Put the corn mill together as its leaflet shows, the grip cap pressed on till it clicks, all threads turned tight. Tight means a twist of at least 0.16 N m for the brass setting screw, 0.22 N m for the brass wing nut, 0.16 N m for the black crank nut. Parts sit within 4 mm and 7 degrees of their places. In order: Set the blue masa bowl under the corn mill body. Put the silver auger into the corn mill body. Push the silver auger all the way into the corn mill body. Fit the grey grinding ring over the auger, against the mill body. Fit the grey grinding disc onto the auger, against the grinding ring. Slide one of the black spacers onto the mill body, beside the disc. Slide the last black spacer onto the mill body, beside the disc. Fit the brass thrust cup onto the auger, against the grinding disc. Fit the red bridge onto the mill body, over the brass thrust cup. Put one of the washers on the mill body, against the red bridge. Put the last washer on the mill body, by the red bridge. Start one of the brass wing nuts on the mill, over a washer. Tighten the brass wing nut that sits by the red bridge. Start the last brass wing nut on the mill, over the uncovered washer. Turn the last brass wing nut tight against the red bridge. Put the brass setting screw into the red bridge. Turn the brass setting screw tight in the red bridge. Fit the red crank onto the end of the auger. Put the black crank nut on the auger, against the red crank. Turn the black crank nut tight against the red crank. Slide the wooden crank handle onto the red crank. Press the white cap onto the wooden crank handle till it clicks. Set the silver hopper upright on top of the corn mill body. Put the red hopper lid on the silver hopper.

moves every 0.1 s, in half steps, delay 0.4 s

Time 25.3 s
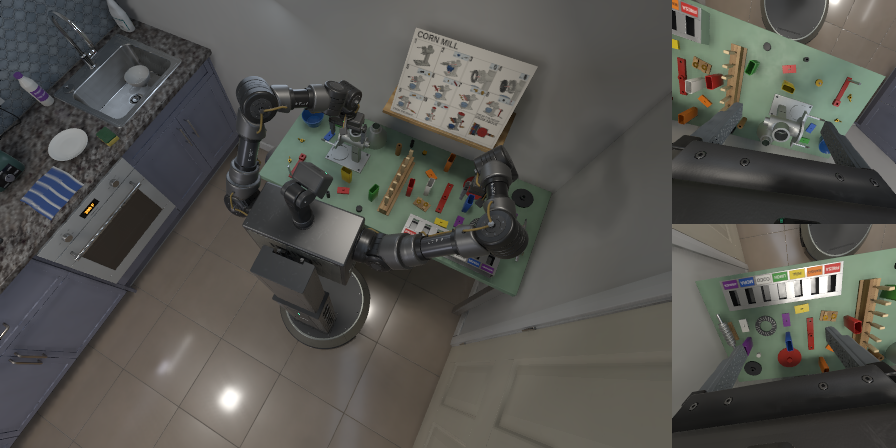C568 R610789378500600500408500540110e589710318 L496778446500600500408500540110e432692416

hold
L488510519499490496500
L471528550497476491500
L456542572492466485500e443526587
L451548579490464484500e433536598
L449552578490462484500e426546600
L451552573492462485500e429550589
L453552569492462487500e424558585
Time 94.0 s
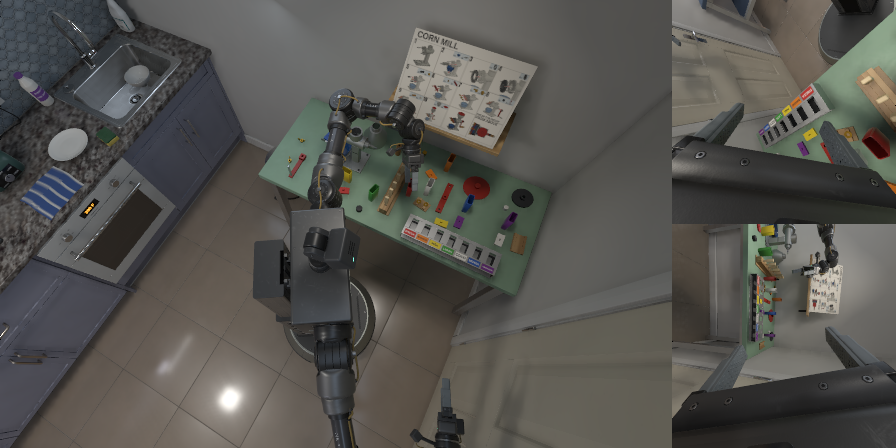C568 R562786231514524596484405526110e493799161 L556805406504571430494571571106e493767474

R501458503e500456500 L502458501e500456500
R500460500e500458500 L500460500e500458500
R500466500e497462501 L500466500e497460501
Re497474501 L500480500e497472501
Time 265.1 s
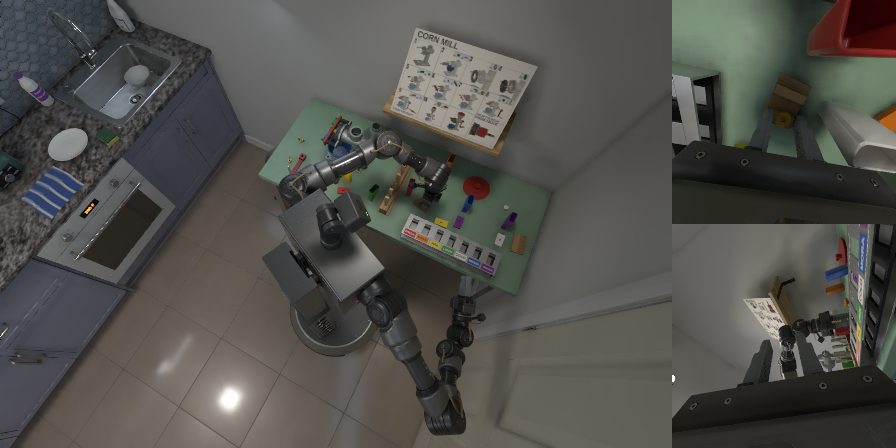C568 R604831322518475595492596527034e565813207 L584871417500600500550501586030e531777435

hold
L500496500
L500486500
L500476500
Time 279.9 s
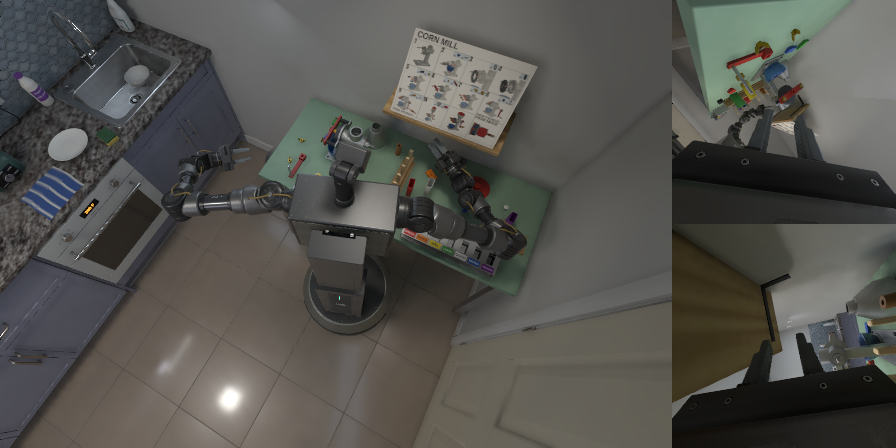C568 R585816465446475580476596514034e643818349 L384838472594520528494430571030e334794387

L536520520478492529500
L536520520479492531510
L534520517479492531500
L535520515480490529510
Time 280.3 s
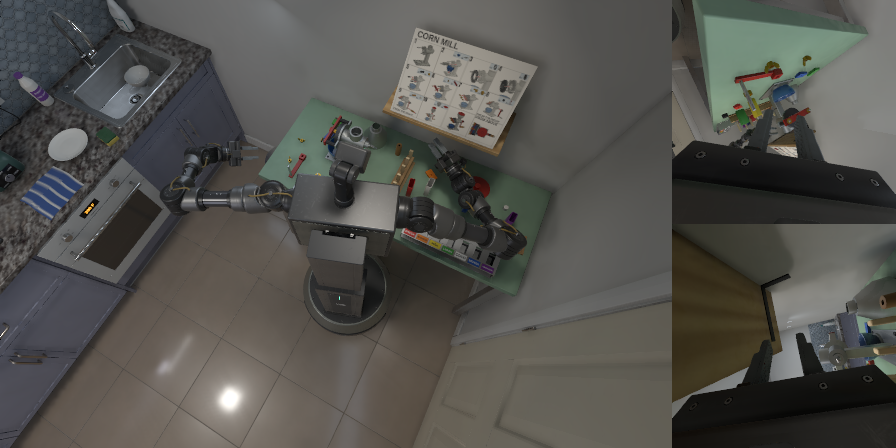C568 R585816465446475580476596514034e643819349 L392842476586543527504441581030e334790392

L535522515480490529500
L536522514482490530504
L534520513482490530500
L534520511481490532500
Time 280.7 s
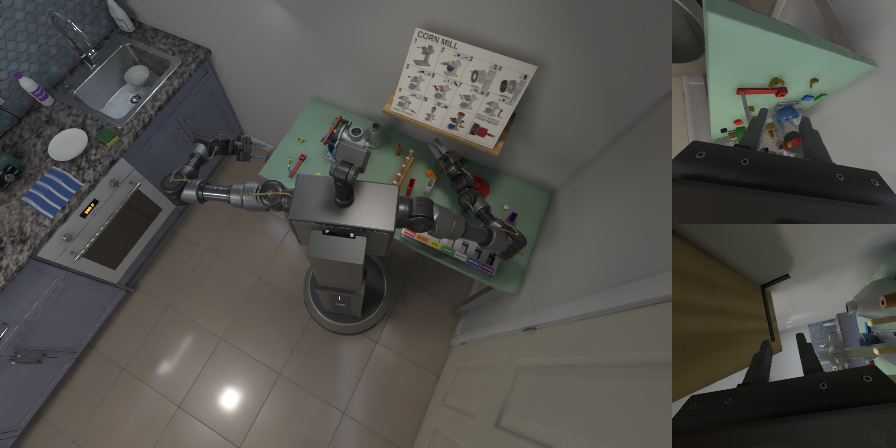C568 R585816465446475580476596514034e643819349 L399846479574563523510455589044e334787402

L534520511481490532500
L535520509484488531500e539464588
L535520507484488531500
L534520507486488531500
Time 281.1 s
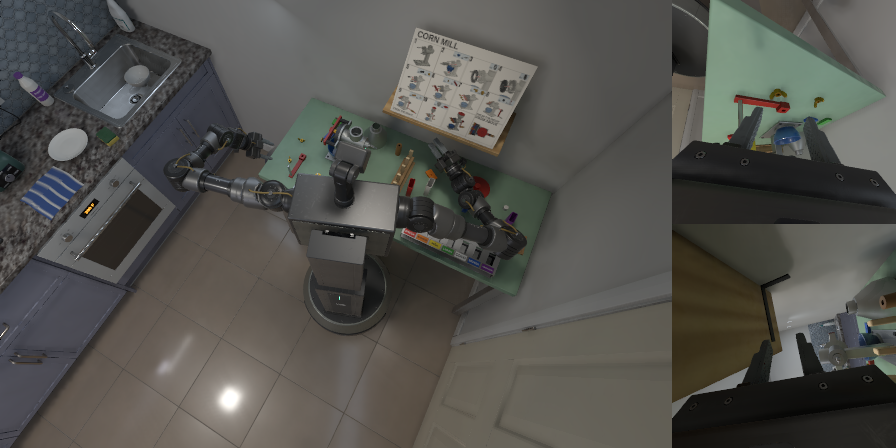C568 R585816465446475580476596514034e643818349 L406851482557580519511470595058e337783415

L534522505486488531500
L531524502486488531500
L529524501488490532500
L525528500488490530500
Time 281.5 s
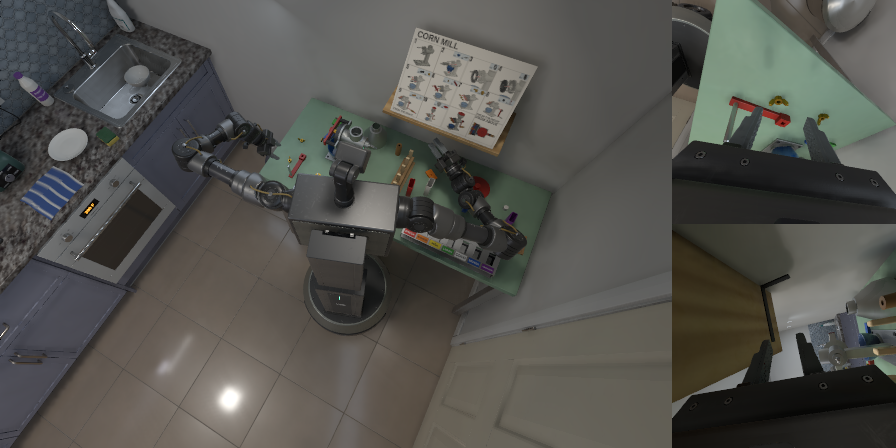C568 R585816465446475580476596514034e643819349 L413855484537592512508484598058e345776433

L520536498489490526500
L511544497493492521500
L503532499496496511500
hold
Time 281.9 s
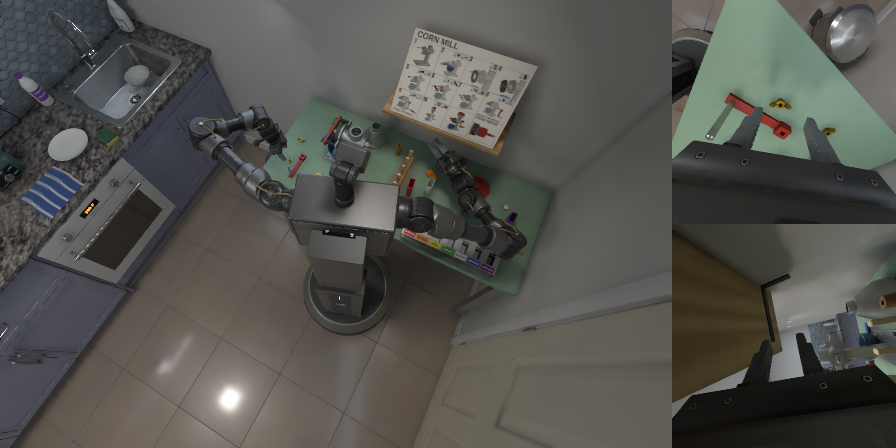C568 R585816465446475580476596514034e643819349 L419860485515599505503494600058e360770452

L498500499500500500500
hold
hold
hold
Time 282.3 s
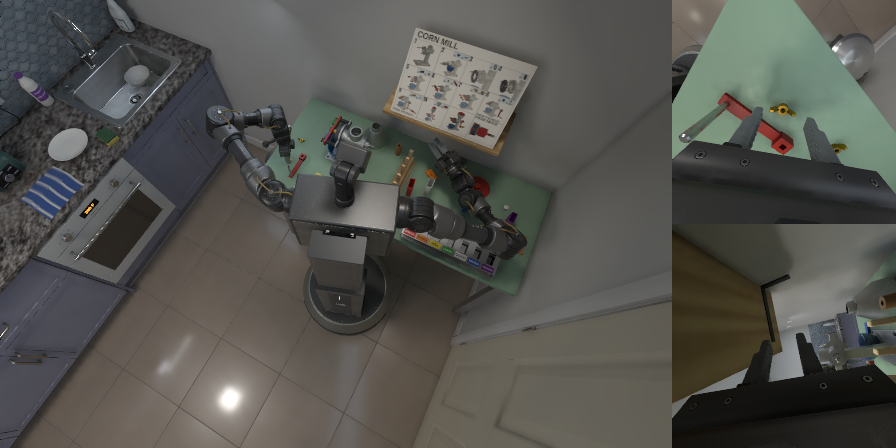C568 R586816465446475581476596514034e643819349 L422867485500600500498500600058e372771463

hold
hold
hold
hold
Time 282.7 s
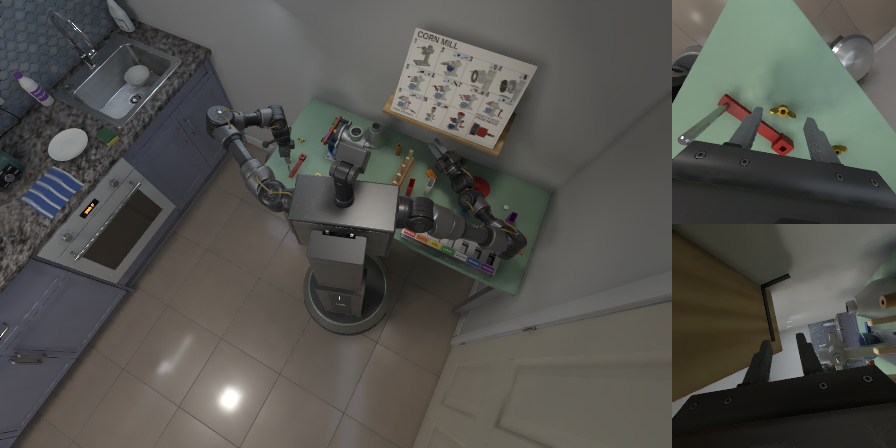C568 R585816465446475580476596514034e643819349 L422867484500600500498500600058e372771463

hold
hold
hold
hold
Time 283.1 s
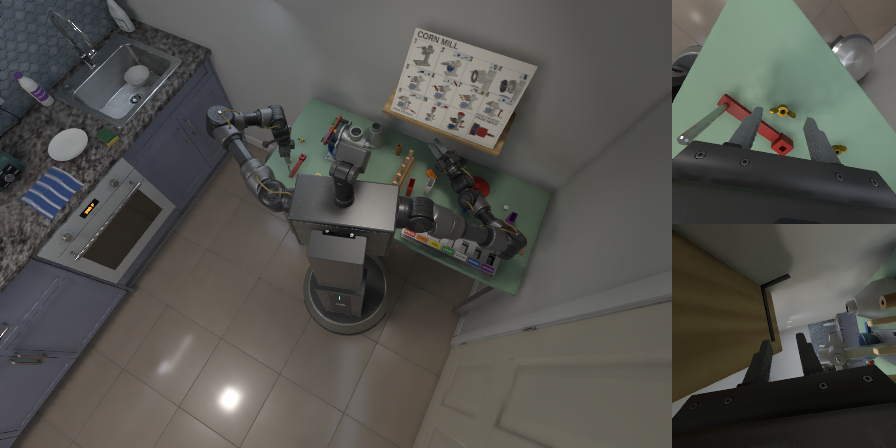C568 R585816465446475580476596514034e643819349 L422867484500600500498500600058e372771463

hold
hold
hold
hold
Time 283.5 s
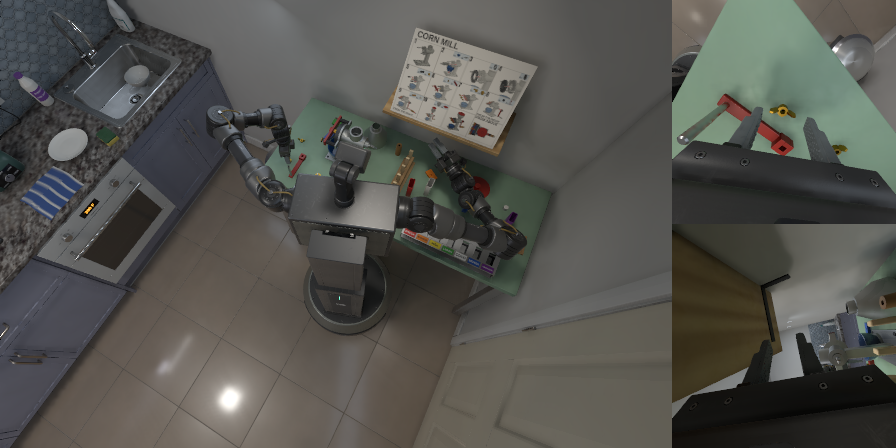C568 R585816465446475580476596514034e643819349 L422867484500600500498500600058e372771463

hold
hold
hold
hold
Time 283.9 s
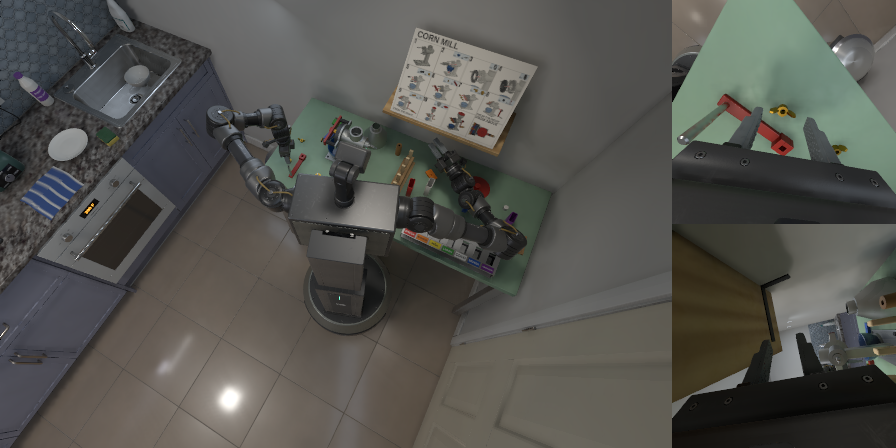C568 R585816465446475580476596514034e643819349 L422867484500600500498500600058e372771463

hold
hold
hold
L503522499
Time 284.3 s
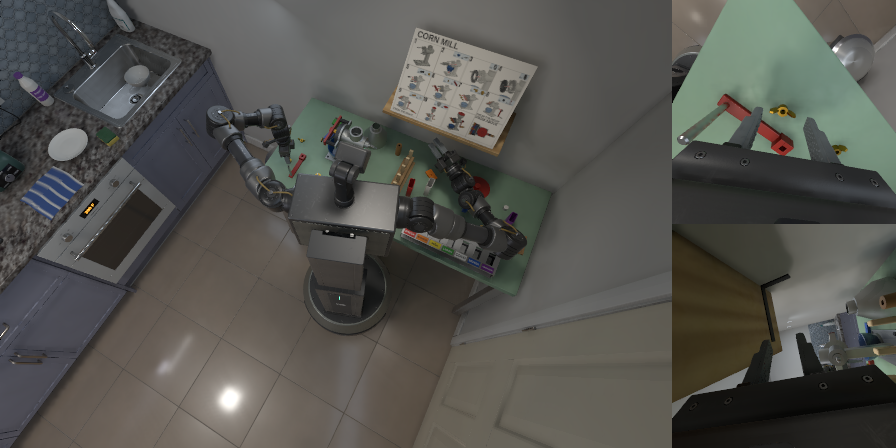C568 R585816465446475580476596514034e643819349 L422867484500600500498500600058e372771463

L503542499
L501540498
L500518500
hold
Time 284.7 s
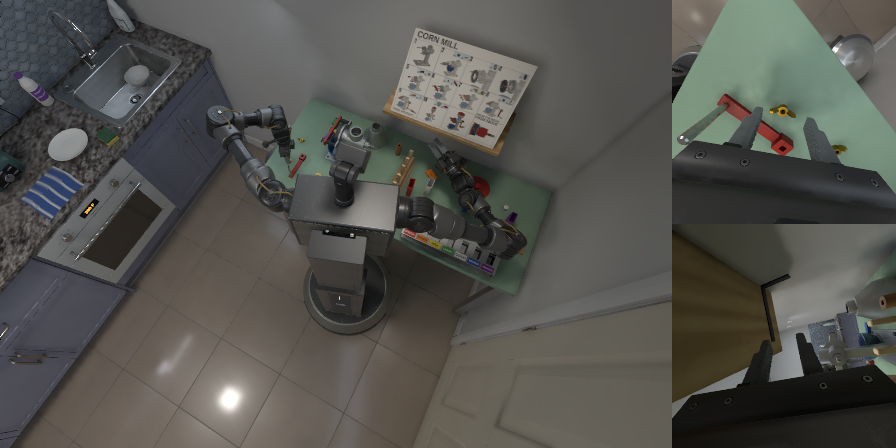C568 R585816465446475580476596514034e643819349 L422867484500600500498500600058e372771463

hold
L500500500500500500460
L500500500500500500460
L500500500500500500460
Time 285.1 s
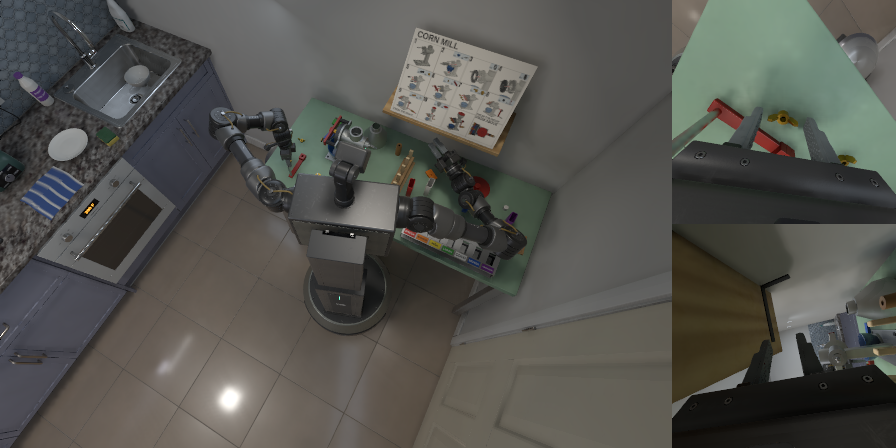C568 R585816465446475580476596514034e643819349 L422874484500600500498500600058e373775464

L500500500500500500460
L500500500500500500490
L500500500500500500490
L500496500500500500490
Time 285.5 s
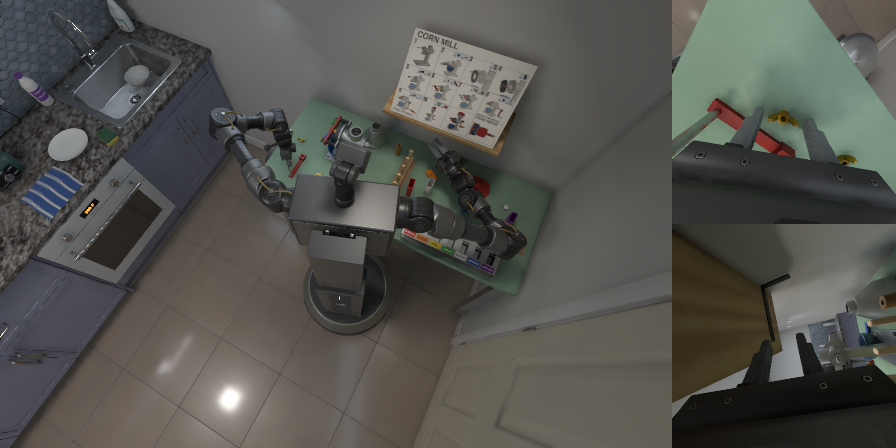C568 R585816465446475580476596514034e643819349 L422874484500600500498500600056e373776464

L498480499
L498466499
L500470500
hold
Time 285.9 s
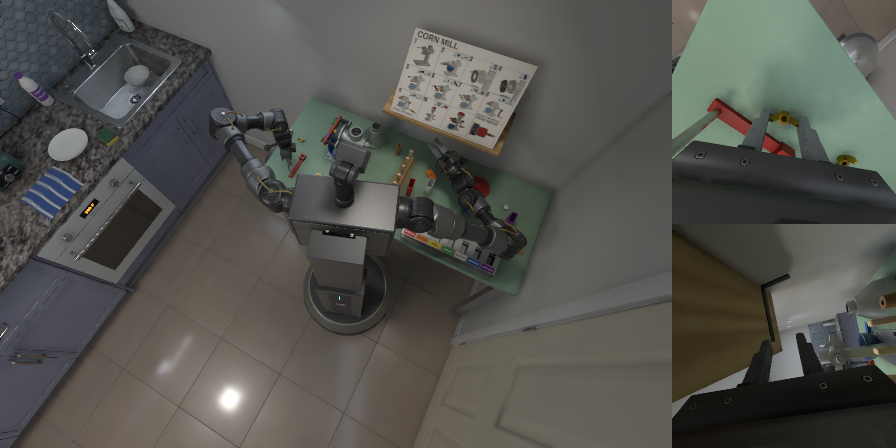C568 R585816465446475580476596514034e643819349 L422874484500600500498500600039e373776464

hold
hold
hold
hold
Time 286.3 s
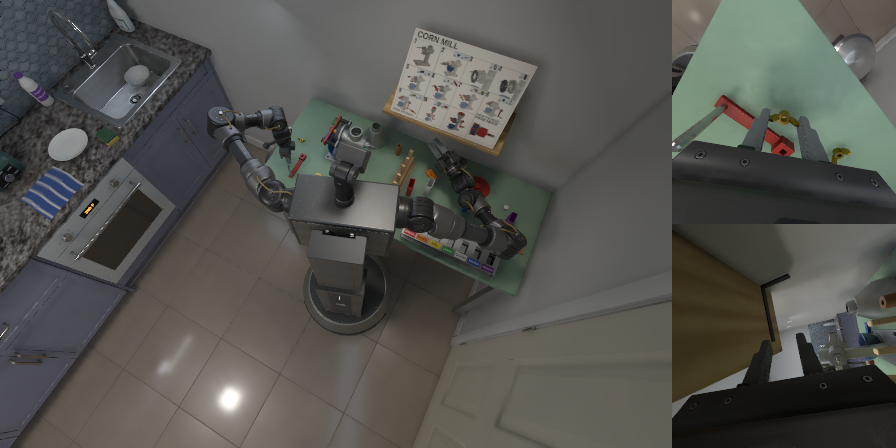C568 R585816465446475580476596514034e643819349 L422870484500600500498500600039e372773463

hold
hold
hold
hold
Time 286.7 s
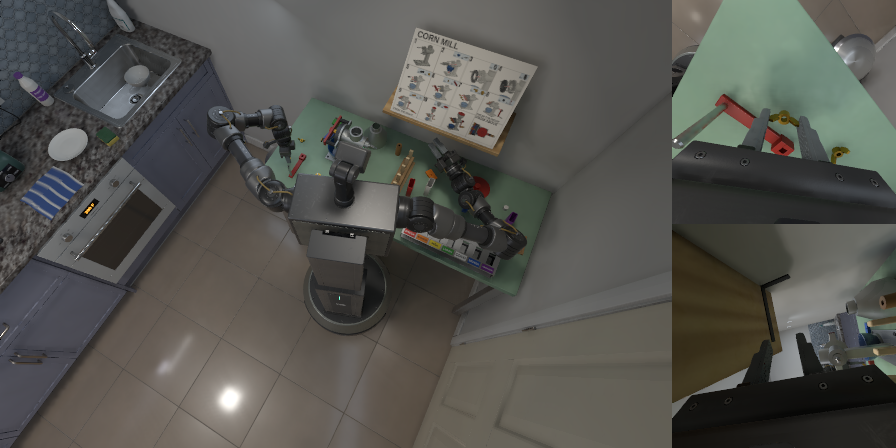C568 R585816465446475580476596514034e643819349 L422869484500600500498500600039e372773463

hold
hold
hold
L505482497494496487500e485488487
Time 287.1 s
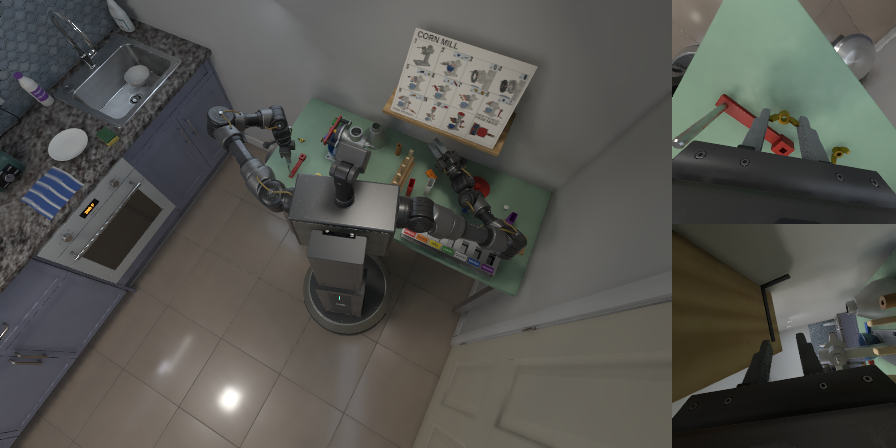C568 R585816465446475580476596514034e643819349 L422869484500600500498500600039e372773463

L512462495487492475500
L518452495486490466500
L523456495484490463500
L528454497485490462500
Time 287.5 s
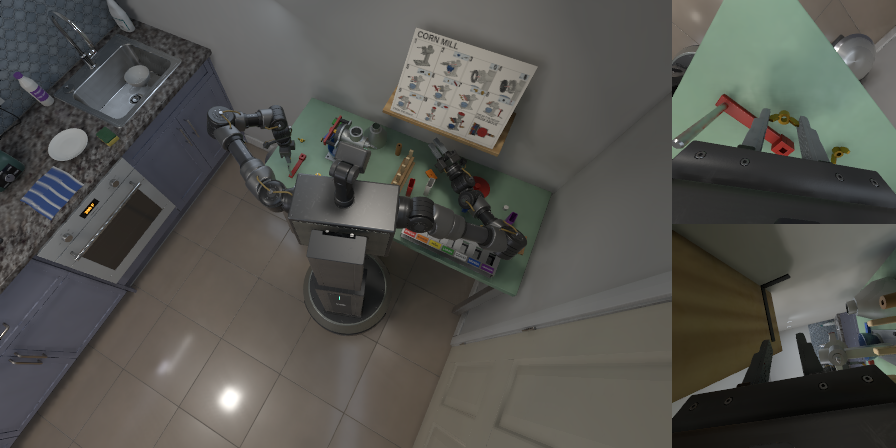C568 R585816465446475580476596514034e643819349 L422869484500600500498500600039e372773463

L535454497485490462500
L539456496488492460500
L543458497488492460500
L547458498488494460500
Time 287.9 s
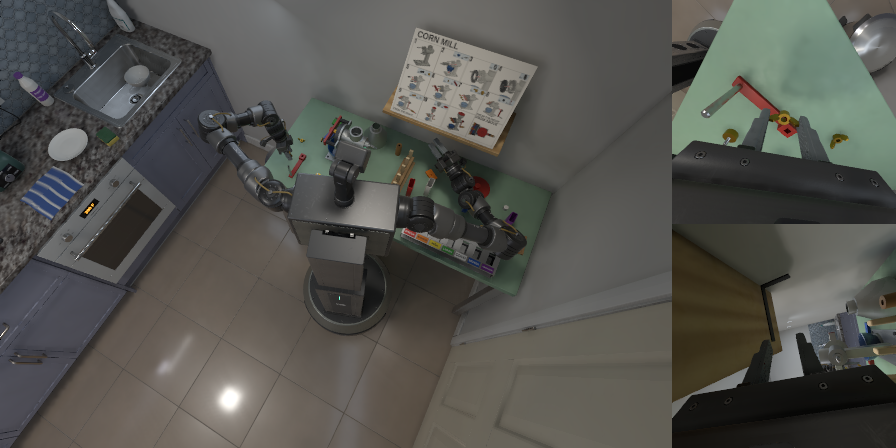C568 R585816465446475580476596514034e643818349 L426861483521597491493510599039e364771457

L550456501490494459500
L551456506492496460500
L554458509493496458500
L555460520493498458500
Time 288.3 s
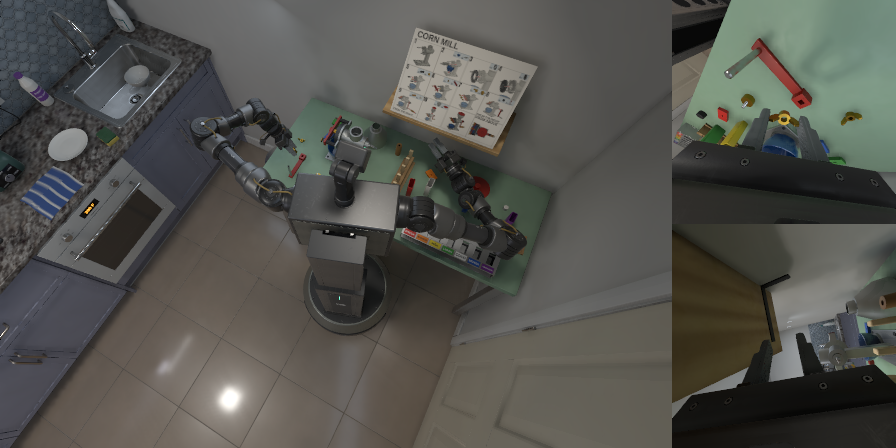C568 R585816465446475580476596514034e643818349 L433852483547587484491522597039e358773451

L555462530493498458500
L554466543495500458500
L549472551496502459500
L545478561499506458500
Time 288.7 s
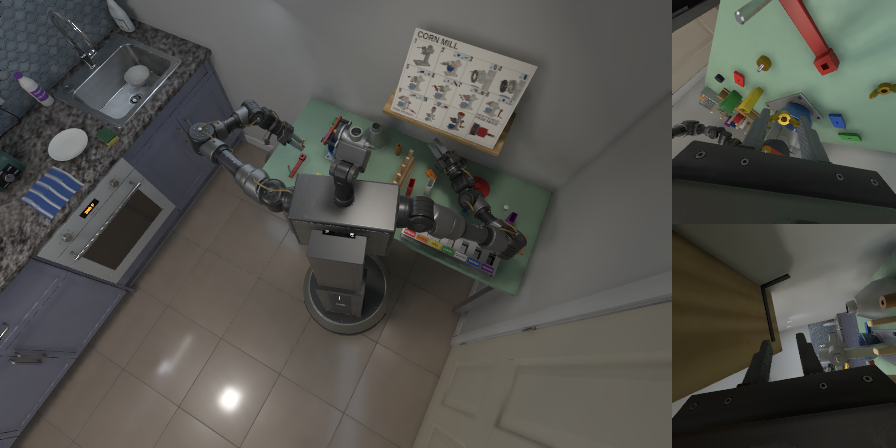C568 R585816465446475580476596514034e643818349 L444843484569569481496531595039e356778448

L544482567499508458500
L544488573498510460500
L544492577498514461500
L546498578499518464500
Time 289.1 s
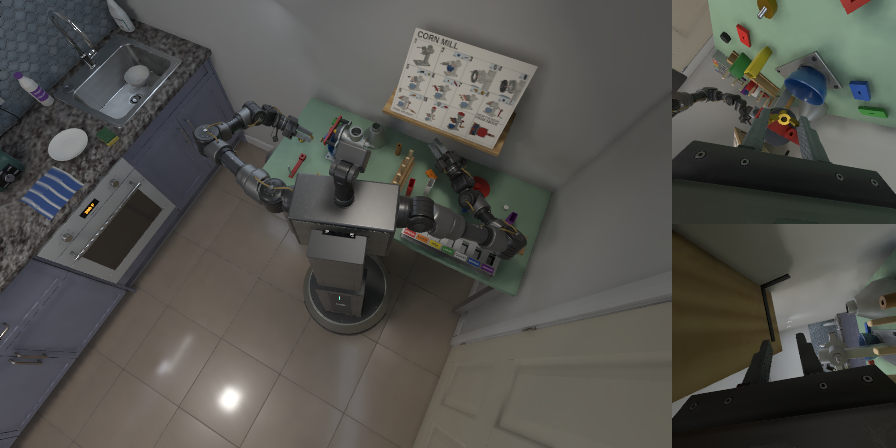C568 R585816465446475580476596514034e643818349 L455836491586546478506535594039e359785452

L554500574500522466500
L566502551500524473500e636546561
L572502525498524480500e626540545
L550500508499516489500
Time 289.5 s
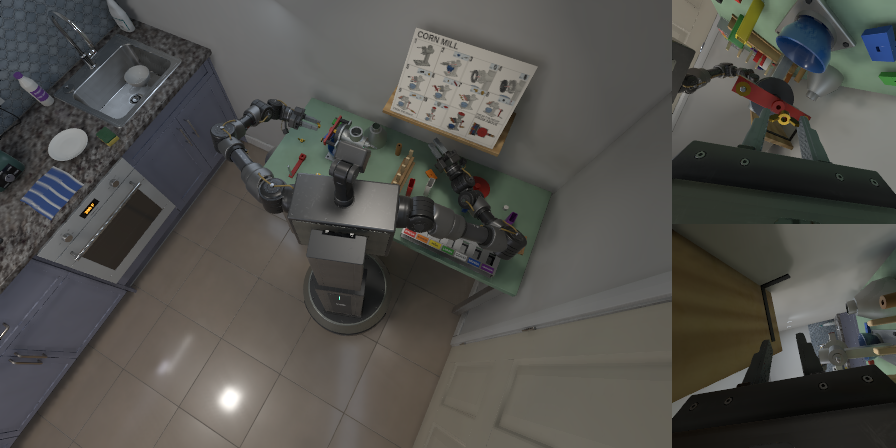C568 R585816465446475580476596514034e643818349 L462833504593523472520533592039e372795463

L523498501
L500498500
hold
hold
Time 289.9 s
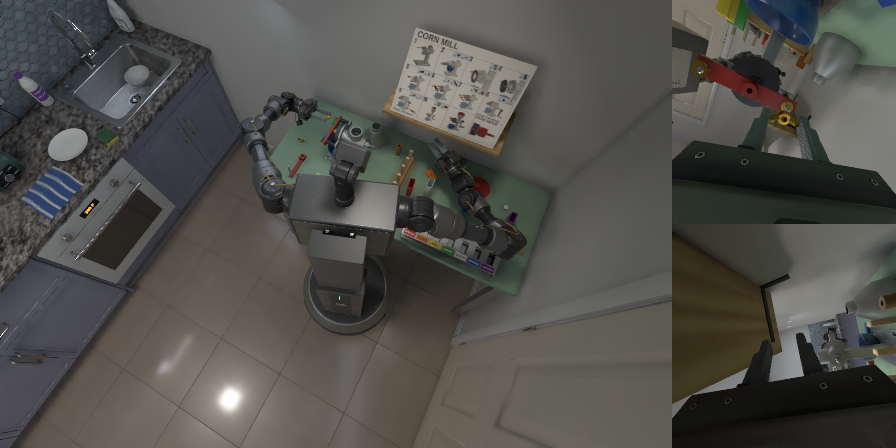C568 R586816465446475581476596513034e643819349 L475833517589501455543526586039e398804475

hold
hold
L503498499
hold
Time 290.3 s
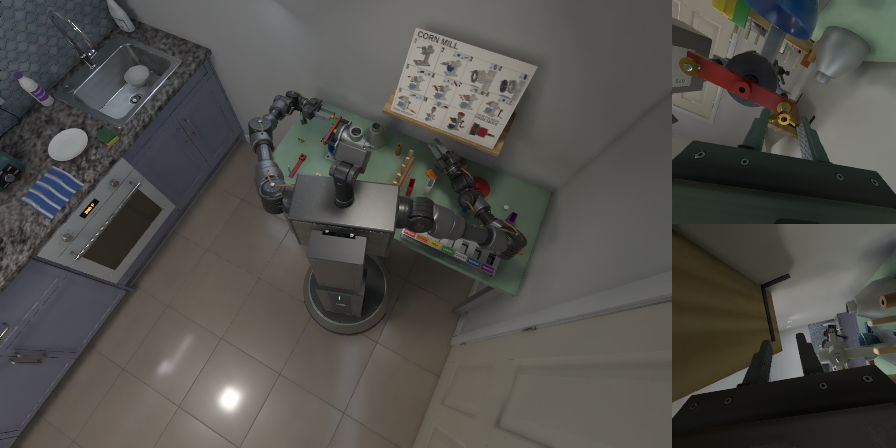C568 R585816465446475580476596514034e643819349 L478833517588500452546525585039e403805476

hold
hold
hold
hold
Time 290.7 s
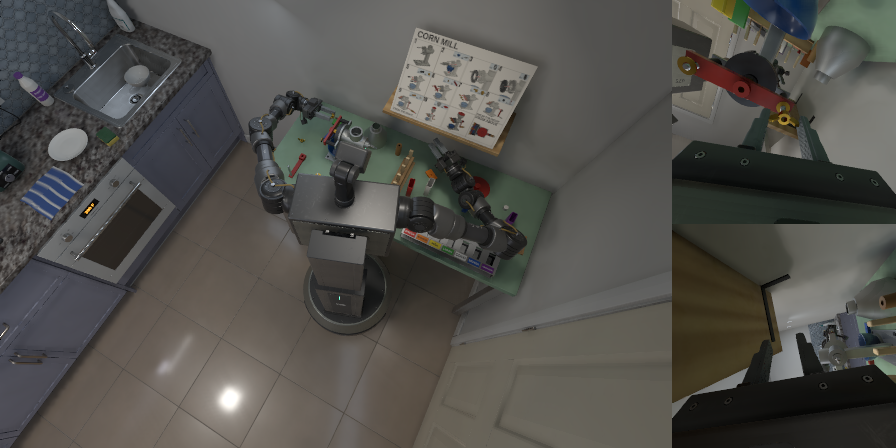C568 R586816465446475580476596514034e643819349 L478833517588500452546525585039e403805476

hold
hold
hold
hold
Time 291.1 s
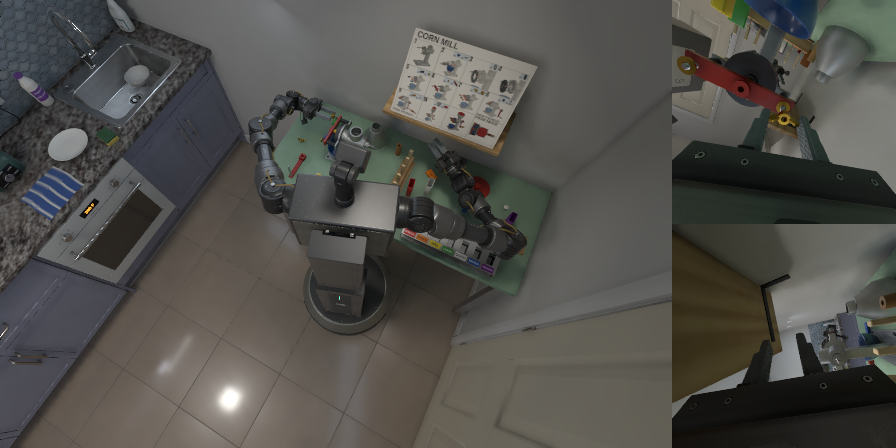C568 R585816465446475580476596514034e643819349 L479833517588500452546525585039e403805476

hold
hold
hold
hold
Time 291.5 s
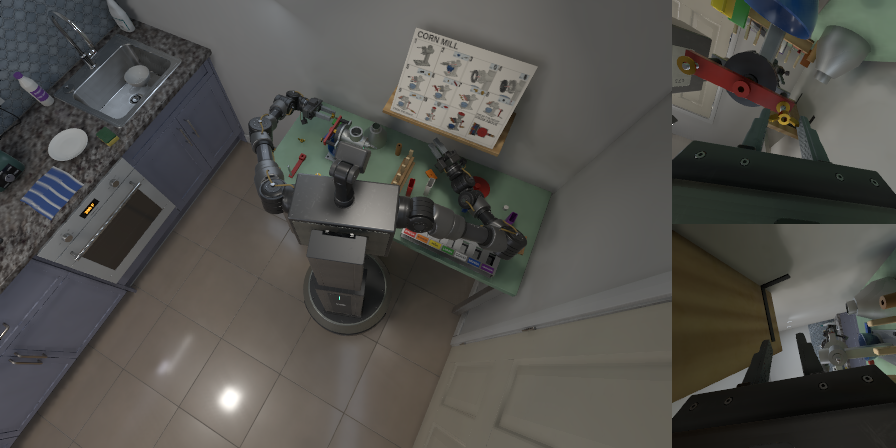C568 R585816465446475580476596514034e643819349 L479833517588500452546525585039e403805476

hold
hold
hold
hold
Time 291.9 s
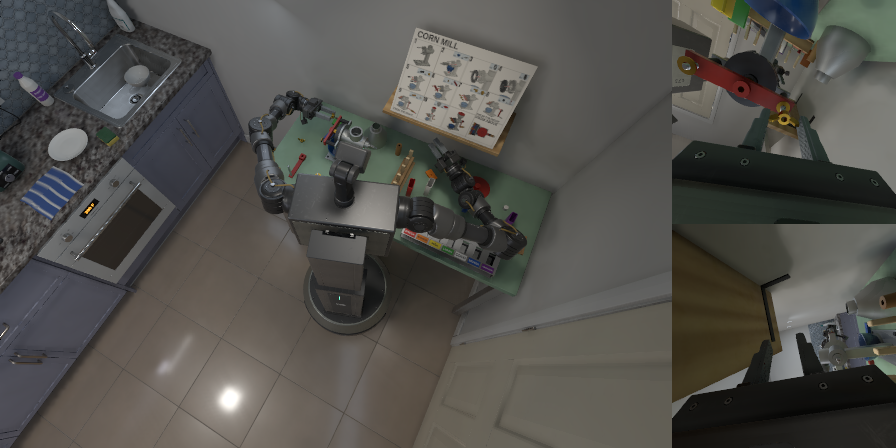C568 R585816465446475580476596514034e643819349 L479833517588500452546525585039e403805476

hold
hold
hold
hold
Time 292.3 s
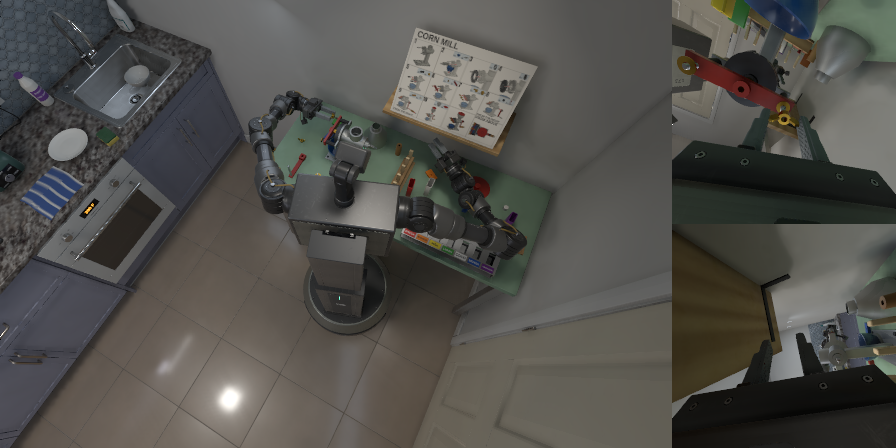C568 R585816465446475580476596514034e643819349 L479833517588500452546525585039e403805476

hold
hold
hold
hold
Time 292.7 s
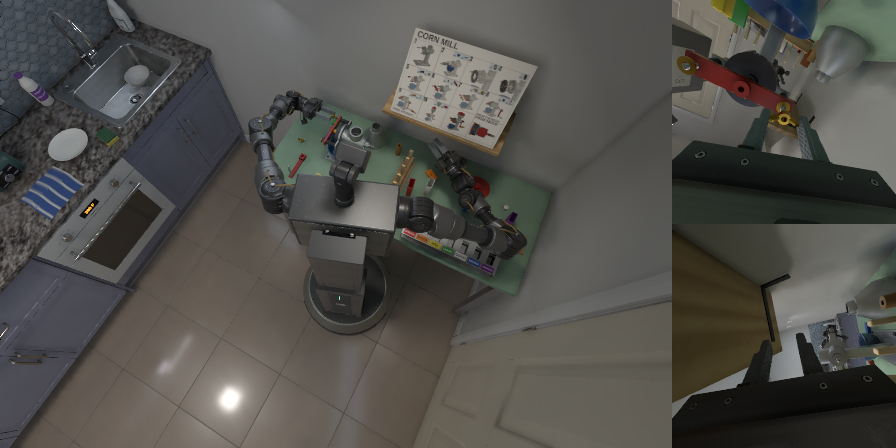C568 R585816465446475580476596514034e643819349 L479833517588500452546525585039e403805476

hold
hold
hold
hold
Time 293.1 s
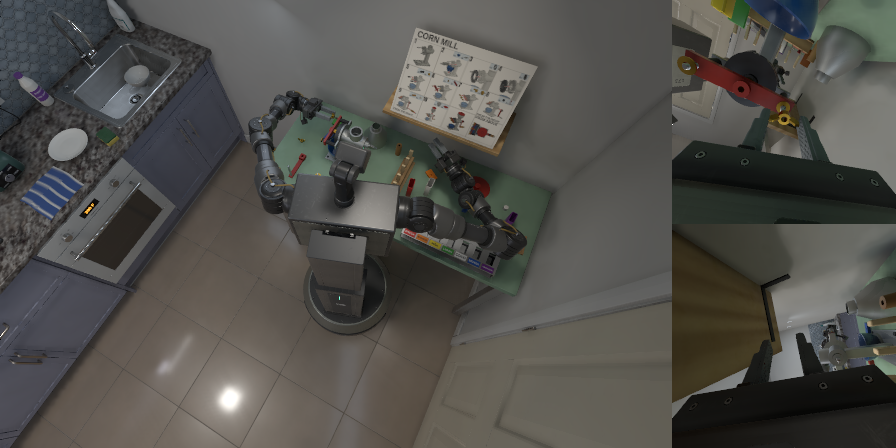C568 R585816465446475580476596514034e643819349 L479833517588500452546525585039e403805476

hold
hold
hold
hold
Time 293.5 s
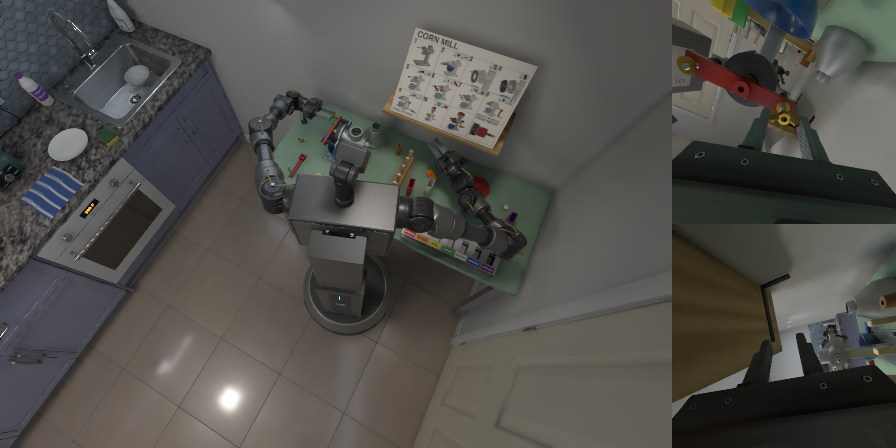C568 R585816465446475580476596514034e643819349 L479833517588500452546525585039e403805476

hold
hold
hold
L503498497498500499500
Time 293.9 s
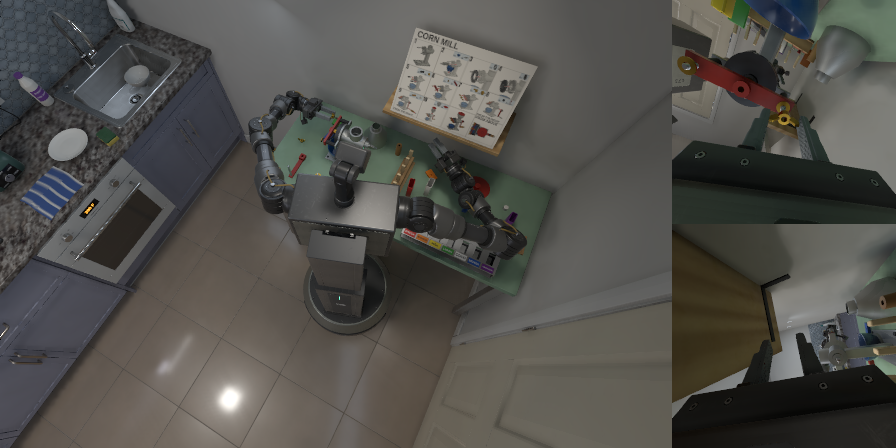C568 R585816465446475580476596514034e643819349 L479833517588500452546525585039e403805476

L506496496
L505496497
hold
hold
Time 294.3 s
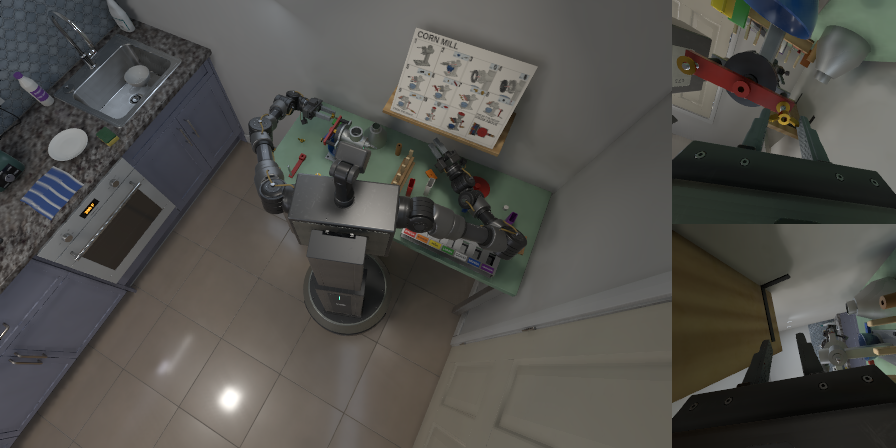C568 R585816465446475580476596514034e643819349 L479833517588500452546525585039e403805476

hold
hold
hold
L498500499
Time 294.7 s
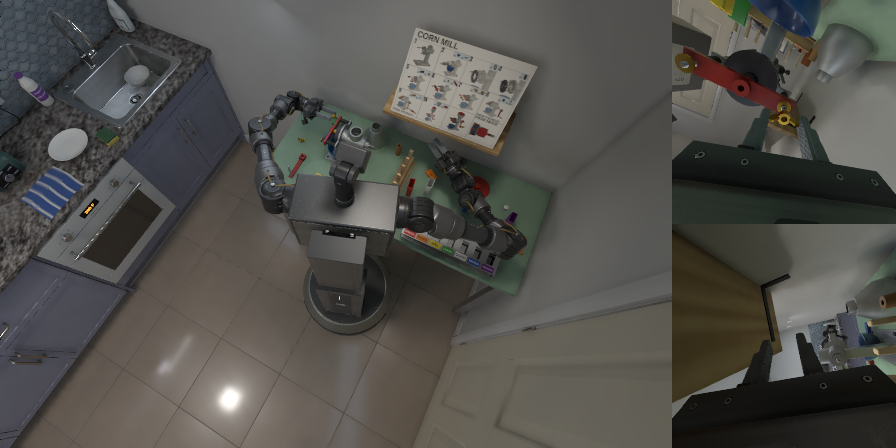C568 R585816465446475580476596514034e643819349 L479832516588499452546526585039e403805476

hold
hold
hold
hold
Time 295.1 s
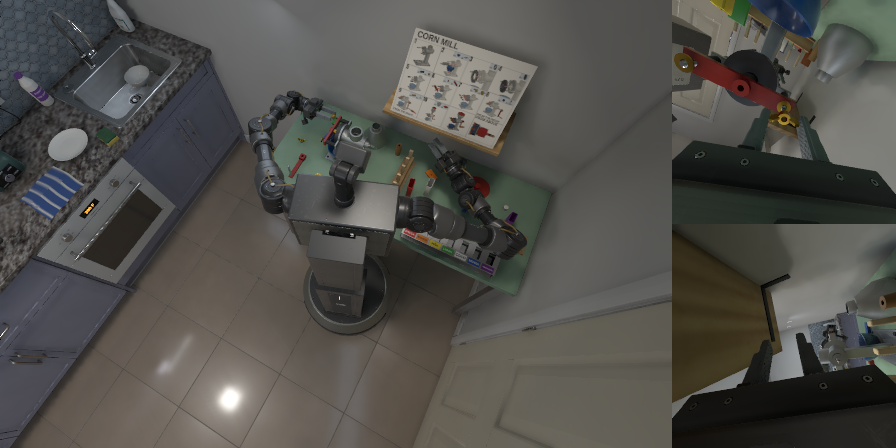C568 R585816465446475580476596514034e643819349 L479832516588499452546526585039e403805476

hold
hold
hold
hold
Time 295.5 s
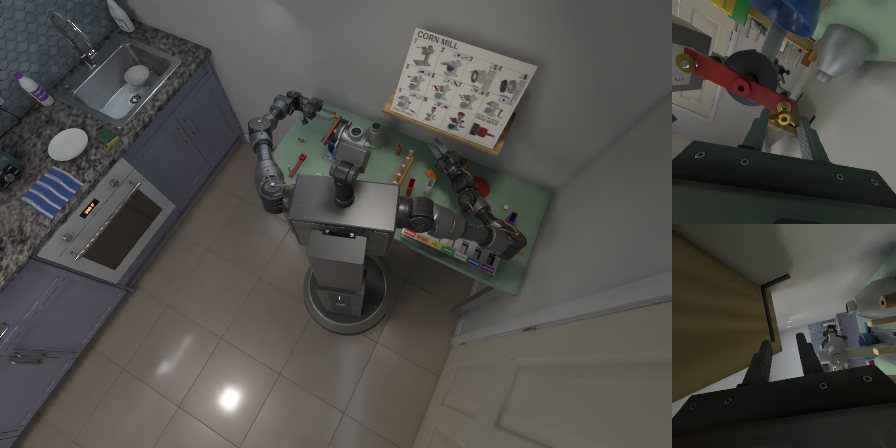C568 R585816465446475580476596514034e643819349 L479833516588499452546526585039e403805476

hold
hold
hold
hold
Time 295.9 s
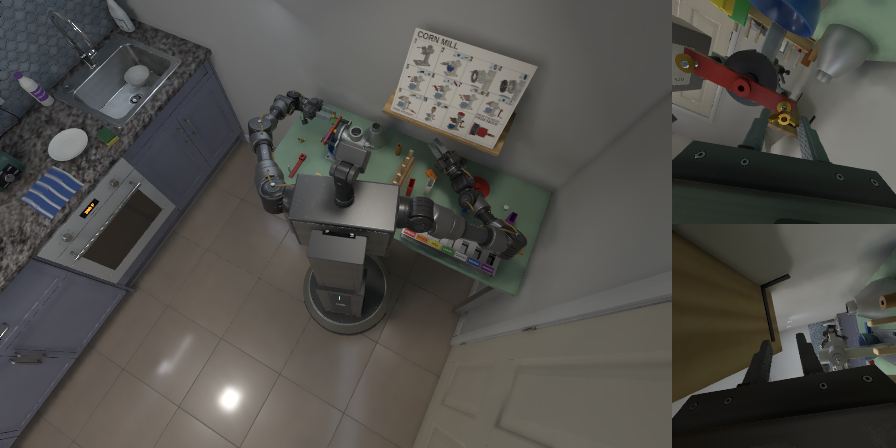C568 R585816465446475580476596514034e643819349 L479833516588499452546526585039e403805476

hold
hold
hold
hold
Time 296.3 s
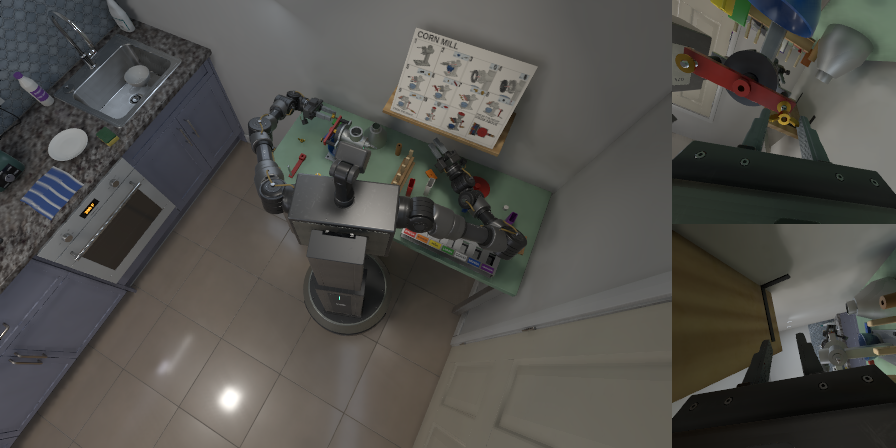C568 R585816465446475580476596514034e643819349 L479833516588499452546526585039e403805476

L503500497500502500500
L508500494
L510500495
L510500495
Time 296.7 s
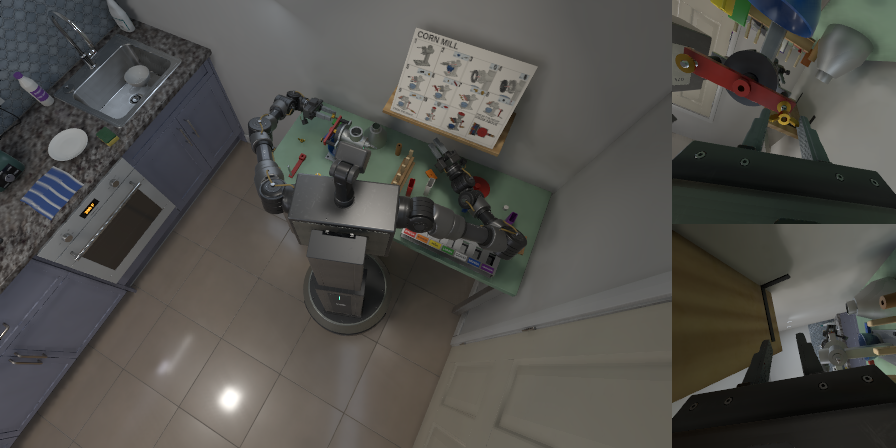C568 R585816465446475580476596514034e643819349 L479833516588499452546526585039e403805476

hold
hold
L508500496
hold
